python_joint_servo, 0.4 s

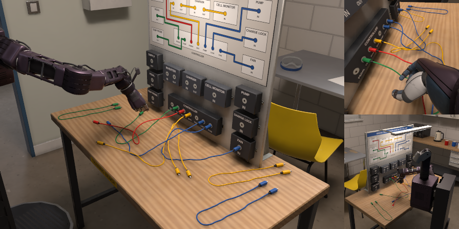R joints 43 78 -58 100 48 -66 158, 487 -456 932, 67 19 -72, -27 -84 -48, 15, tips 13 20 104, 12 59 105, 6 36 62, -8 34 55, -18 33 50. Torso joints 710. Base. Camera -507 -1378 1568, 71 55 -45, 61 -79 0
arm.servo_j([0.744, 1.364, -1.019, 1.748, 0.835, -1.144, 2.758])
arm.gripper.move(0.015)
arm.move_thumb(0.013, 0.020, 0.104)
arm.move_index(0.012, 0.059, 0.105)
arm.move_middle(0.006, 0.036, 0.062)
arm.move_ring(-0.008, 0.034, 0.055)
arm.move_little(-0.018, 0.033, 0.050)
torso.move(0.710)
base.move(0.000, 0.000, 0.000)

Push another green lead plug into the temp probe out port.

arm.servo_j([0.737, 1.369, -1.021, 1.734, 0.839, -1.120, 2.752])
arm.move_middle(0.005, 0.036, 0.061)
arm.move_little(-0.018, 0.033, 0.049)
base.move(0.023, 0.086, 0.000)
